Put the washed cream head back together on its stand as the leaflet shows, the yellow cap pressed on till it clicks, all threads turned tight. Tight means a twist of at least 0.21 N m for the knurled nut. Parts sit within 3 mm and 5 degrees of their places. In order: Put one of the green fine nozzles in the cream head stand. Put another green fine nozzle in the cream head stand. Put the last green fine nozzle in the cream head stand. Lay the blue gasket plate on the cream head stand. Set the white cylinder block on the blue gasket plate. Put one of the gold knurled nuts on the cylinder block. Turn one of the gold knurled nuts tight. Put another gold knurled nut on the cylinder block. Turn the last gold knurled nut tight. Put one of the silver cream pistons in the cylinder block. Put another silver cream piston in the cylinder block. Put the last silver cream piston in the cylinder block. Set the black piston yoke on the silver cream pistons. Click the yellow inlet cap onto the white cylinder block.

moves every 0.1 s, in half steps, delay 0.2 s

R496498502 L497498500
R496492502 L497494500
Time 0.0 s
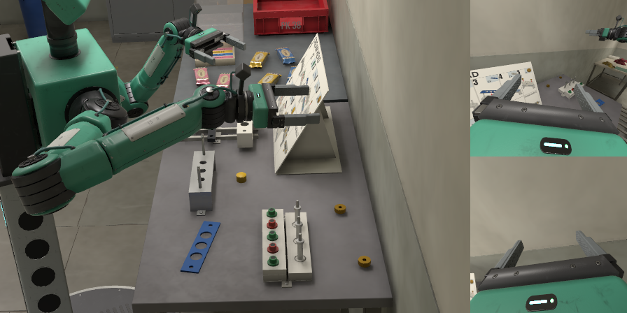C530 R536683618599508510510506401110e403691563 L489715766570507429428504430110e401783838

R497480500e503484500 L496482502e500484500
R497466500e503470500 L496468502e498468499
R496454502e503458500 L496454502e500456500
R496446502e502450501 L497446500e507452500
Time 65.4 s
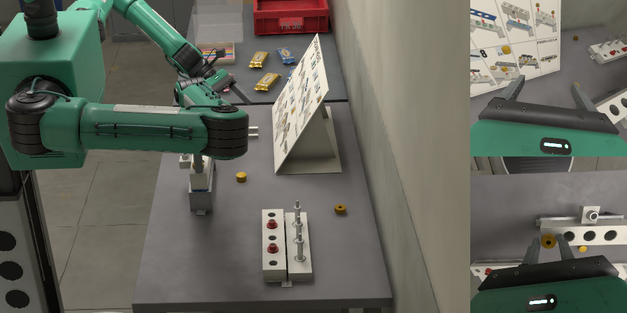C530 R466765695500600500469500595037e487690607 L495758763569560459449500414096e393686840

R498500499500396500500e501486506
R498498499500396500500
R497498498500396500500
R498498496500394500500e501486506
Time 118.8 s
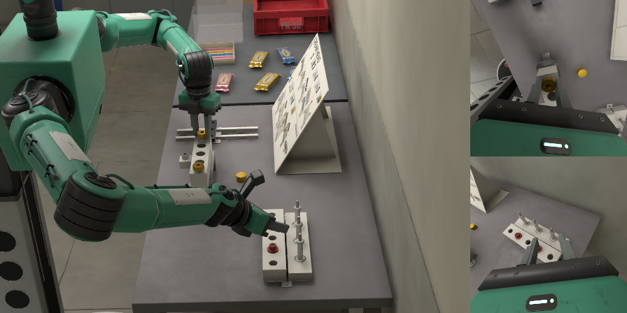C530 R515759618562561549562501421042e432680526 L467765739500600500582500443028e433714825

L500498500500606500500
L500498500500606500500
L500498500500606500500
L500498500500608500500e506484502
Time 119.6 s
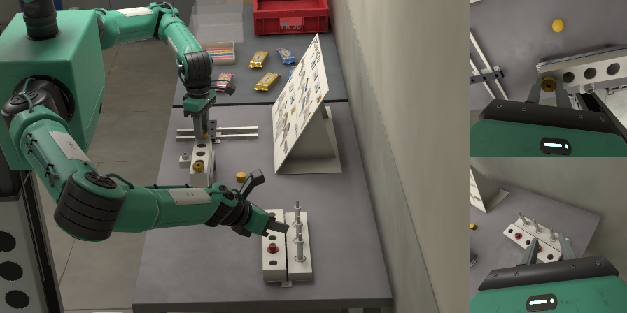C530 R515759618562561549562501421042e432680526 L467765739500600500444500417028e434709826

L500498500500608500500
L500498500500606500500e506486502
L500498500500606500500
L500498500500606500500
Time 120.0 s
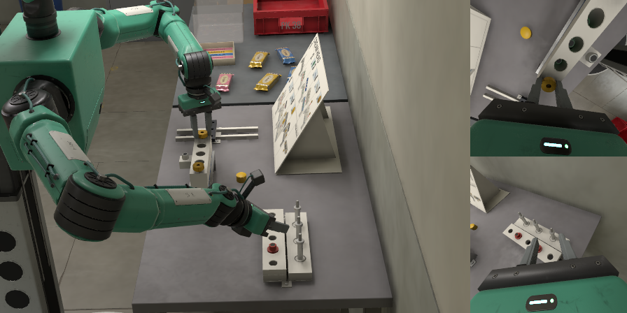C530 R515759618562561549562501421042e432680526 L467765739501600500402501481028e435707826

L498498499499606502500
L498498499499606502500
L498498499500606500500
L500498500500606500500e507484500
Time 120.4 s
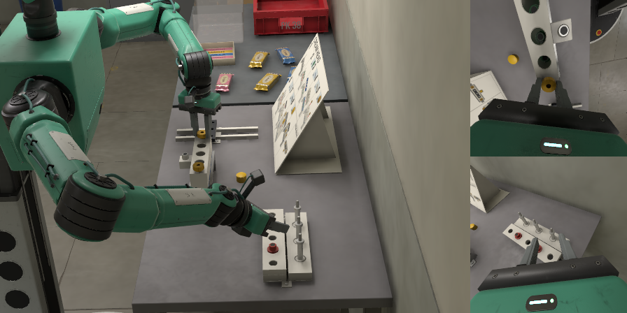C530 R516759618562561549562501421042e432680526 L467765739501600500417501556028e435706827

L500498500500606500500
L500498500500606500500
L500498500500606500500
L500498500500606500500
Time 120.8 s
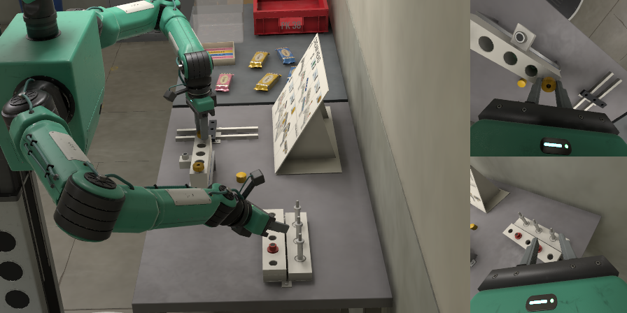C530 R515759617562561549562501421042e432680526 L467765739500600500480500598028e436703827

L498498499500606500500
L498498499500608500500
L498498499500608500500e508484499
L498498499500590500500
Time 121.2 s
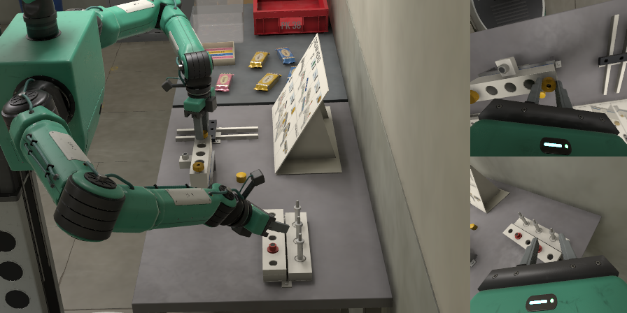C530 R516759618562561549562501421042e432680526 L467765739500600500555500584028e437702827

L498498499500550500500
L500498500500516500500
hold
hold
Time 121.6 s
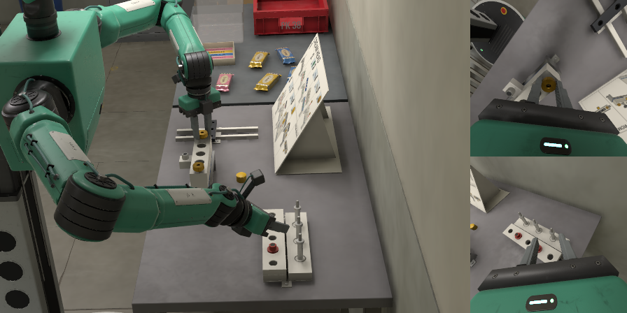C530 R515759618562561549562501421042e432680526 L467765739500600500584500554028e437700827

L498498499500498500510
L498498499500498500509
hold
hold
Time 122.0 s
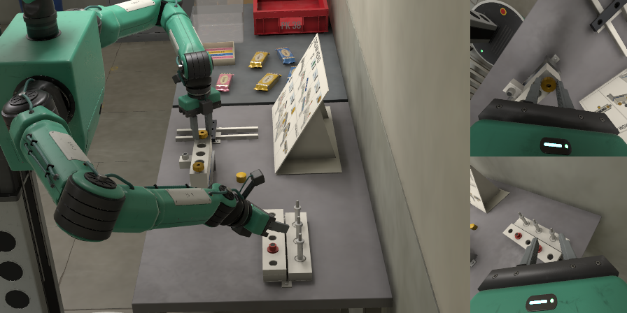C530 R516759618562561549562501421042e432680526 L467765739500600500584500554037e438700827

L496500502500484500500
L497500500500444500500
L499498502500410500500
L499498502500396500500
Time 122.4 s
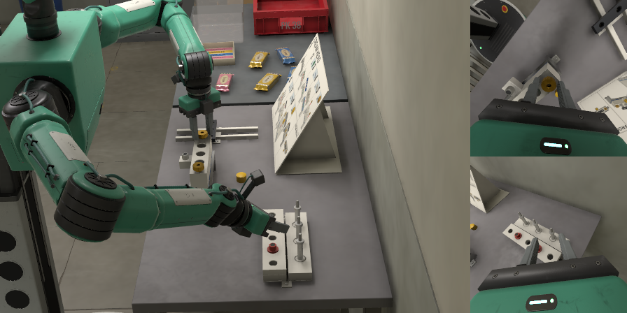C530 R515759617562561549562501421042e432680526 L467765739500600500573500568037e437701827

L497498500500394500500
L497500500501394498500
L497500500501394498500e501506498
L498498499500396500500
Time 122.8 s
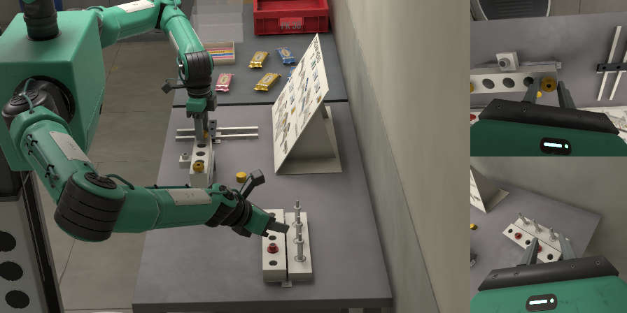C530 R516759617562561549562501421042e432680526 L467765739500600500505500600037e436703827

L500498500498394499500
L497498500498396499500
L497500500500396500500
L497498500500394500500
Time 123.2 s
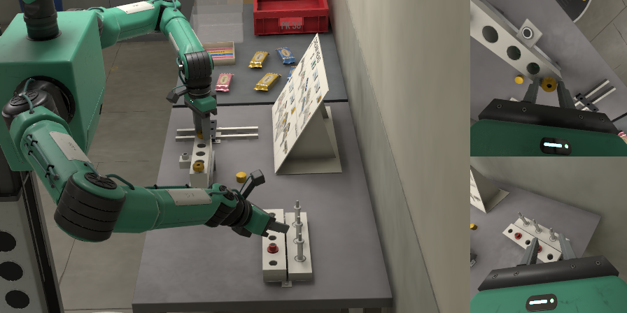C530 R516759617562561549562501421042e432680526 L467765739501600500434501575037e436705827

L497500500500394500500e501506496
L499498502500394500500
L500498500500394500500
L498500499501394498500
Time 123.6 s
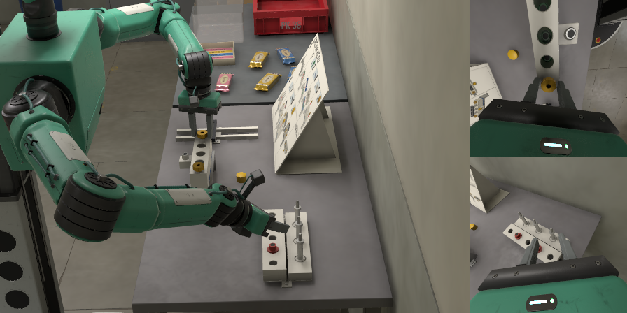C530 R516759618562561549562501421042e432680526 L467765739500600500400500507037e435706827

L497500500501396498500
L497498500500396500500e498508499
L499498502500394500500
L499498502500394500500
